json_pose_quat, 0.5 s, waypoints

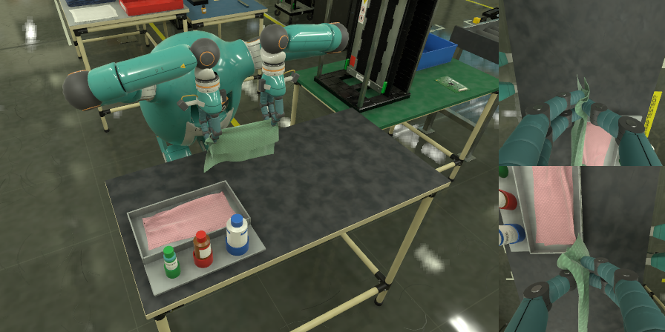R 452 -143 203, 8 -1 -100, -99 7 -8, 0, tips 0 -4 145, 12 6 148, -12 12 144. L 470 42 208, 7 -1 -100, 99 -8 7, 0, tips 0 7 145, 12 -5 147, -12 -2 146. Base. Camera 1188 -483 798, -64 40 -66, 52 85 1
{"right": {"position": [0.452, -0.143, 0.203], "rotation": [0.024, -0.680, 0.733, -0.030], "gripper": 0.000, "thumb": [0.000, -0.004, 0.145], "index": [0.012, 0.006, 0.148], "middle": [-0.012, 0.012, 0.144]}, "left": {"position": [0.470, 0.042, 0.208], "rotation": [0.028, 0.735, 0.677, 0.023], "gripper": 0.000, "thumb": [0.000, 0.007, 0.145], "index": [0.012, -0.005, 0.147], "middle": [-0.012, -0.002, 0.146]}, "base": [0.000, 0.000, 0.000]}

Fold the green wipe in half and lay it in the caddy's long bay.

{"right": {"position": [0.414, -0.048, 0.180], "rotation": [-0.028, -0.683, 0.729, 0.033], "thumb": [0.000, 0.011, 0.136], "index": [0.012, -0.012, 0.140], "middle": [-0.012, 0.011, 0.142]}, "left": {"position": [0.433, 0.139, 0.185], "rotation": [-0.031, 0.734, 0.678, -0.031], "thumb": [0.000, -0.006, 0.138], "index": [0.012, 0.007, 0.141], "middle": [-0.012, 0.010, 0.140]}, "base": [0.000, 0.000, 0.001]}
